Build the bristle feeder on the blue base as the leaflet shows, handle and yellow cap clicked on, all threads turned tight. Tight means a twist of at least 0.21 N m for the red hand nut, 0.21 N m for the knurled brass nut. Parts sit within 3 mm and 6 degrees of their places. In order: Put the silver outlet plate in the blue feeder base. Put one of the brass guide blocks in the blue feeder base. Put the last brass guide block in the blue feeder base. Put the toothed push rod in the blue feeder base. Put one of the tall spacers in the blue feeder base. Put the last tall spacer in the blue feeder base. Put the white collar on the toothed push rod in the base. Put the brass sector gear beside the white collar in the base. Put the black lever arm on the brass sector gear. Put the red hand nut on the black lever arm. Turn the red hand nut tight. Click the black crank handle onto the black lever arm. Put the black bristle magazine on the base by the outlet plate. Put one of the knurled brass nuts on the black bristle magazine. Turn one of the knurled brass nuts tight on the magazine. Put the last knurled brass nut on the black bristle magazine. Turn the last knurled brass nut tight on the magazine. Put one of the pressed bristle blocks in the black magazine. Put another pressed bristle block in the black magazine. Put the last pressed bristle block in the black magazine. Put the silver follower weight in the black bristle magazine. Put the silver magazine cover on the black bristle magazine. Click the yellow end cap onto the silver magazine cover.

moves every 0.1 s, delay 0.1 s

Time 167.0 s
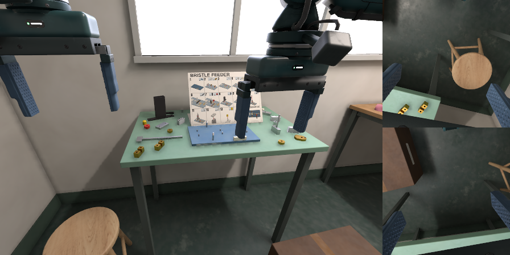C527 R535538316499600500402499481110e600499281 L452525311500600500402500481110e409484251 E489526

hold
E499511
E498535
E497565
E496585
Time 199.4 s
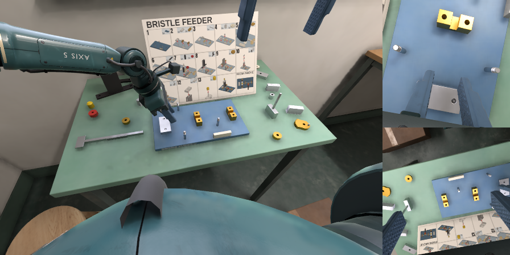C550 R533528320499600500402499479110e599489286 L477601343533594508521501402032e412518290 E488550

L441508487497500512500e478491486
L442508487497500513500e475497485
L442508486497500513500e472506485
L442507487497501513500e471510484
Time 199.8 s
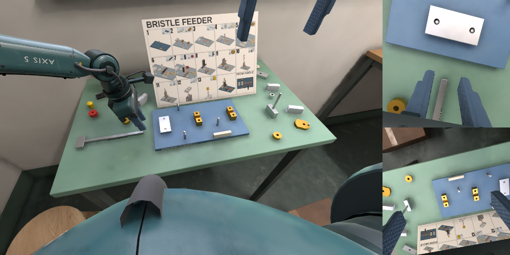C550 R533528320499600500402499479110e599489286 L456604338518598505521501402032e404516286 E488550

L443507487497500512500e472512483
L451508489498500510500e477511485
L464509492498500508500e485510490
L479507496499500505500
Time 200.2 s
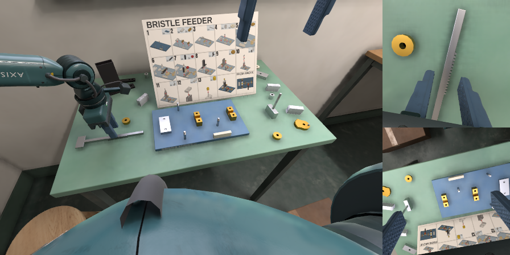C550 R533529320499600500402499479110e599489286 L434608333503600501521501402032e392520279 E488550

L491504498
hold
hold
hold
L501508500499500501500
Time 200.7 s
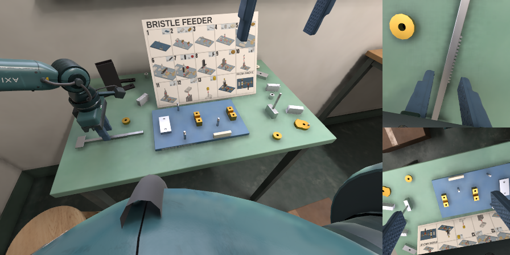C550 R533528320499600500402499479110e599489286 L430609332500600501521501402032e390522277 E488550

L501515500
L500515500
L500508500
L500503500500501500500
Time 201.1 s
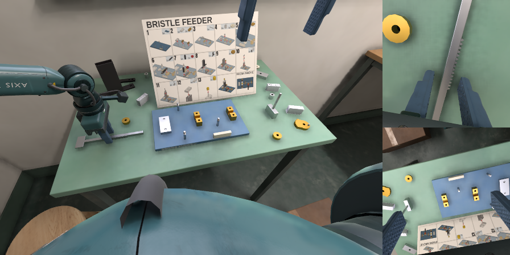C550 R533529320499600500402499479110e599489286 L430613332499600500521500402032e391524279 E488550

hold
hold
L500500500500500500468
hold
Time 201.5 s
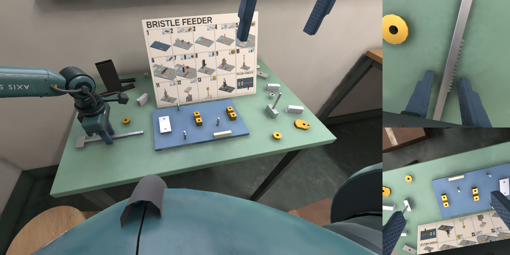C550 R533529320499600500402499479110e599489286 L430614332499600499520500402032e391524279 E488550

hold
hold
hold
hold
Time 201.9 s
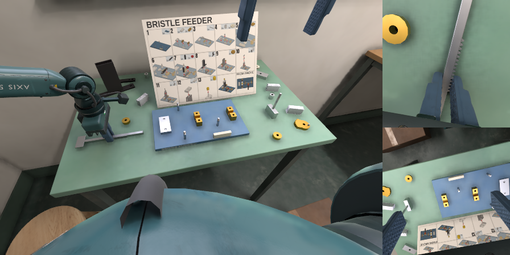C550 R533529320499600500402499479110e599489286 L430614332499600499520500402012e391524279 E488550

L500498500
L500490500
L500480500
L500468500
L500460500
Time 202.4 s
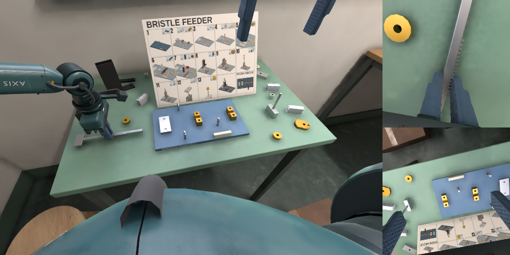C550 R533529320499600500402499479110e599489286 L430610332499600500520500402011e391523278 E488550

L500456501
L500456500e500478491
L500456500
L500456500
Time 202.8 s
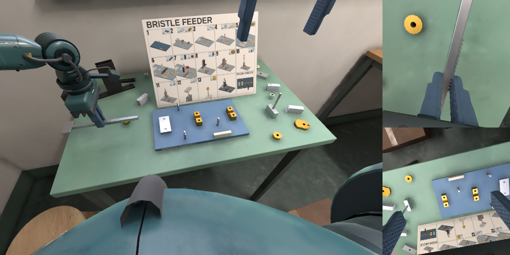C550 R533529320499600500402499479110e599489286 L430591332499600500520500402011e390512273 E488550

L500457500
L500458501
L500461501
L500467500
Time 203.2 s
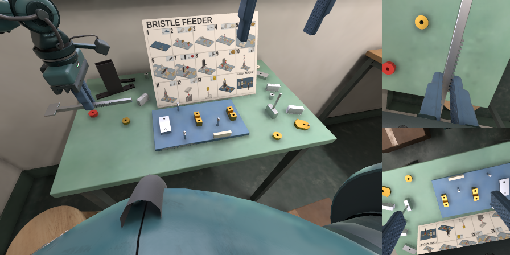C550 R533529320499600500402499479110e599489286 L430575332499600499520500402011e390508271 E488550

L500481500
L500493500
hold
hold
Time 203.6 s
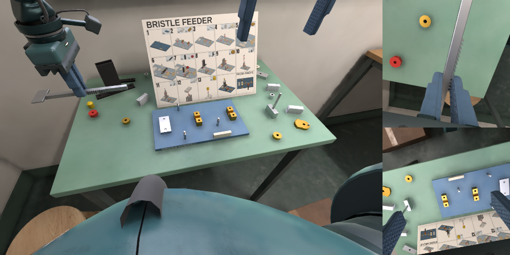C550 R533529320499600500402499479110e599489286 L430566332499600499520499402011e391505269 E488550

hold
B508501495
B522502485
B538503475
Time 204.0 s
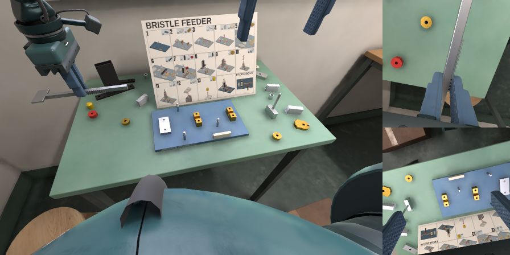C550 R533528320499600500402499479110e599489287 L430566332499600500520500402011e391505269 E488550

B551503467
B558504463
B560504461
B556504464
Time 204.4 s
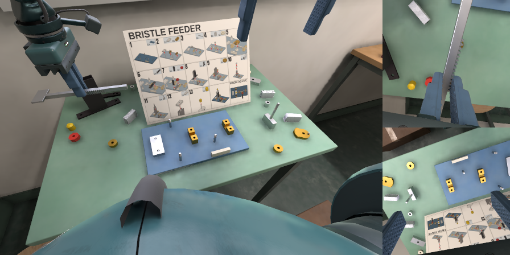C550 R533529320499600500402499479110e599489285 L430566332499600499520500402011e391505265 E488550

B547503469
B534502478
B518501488
hold
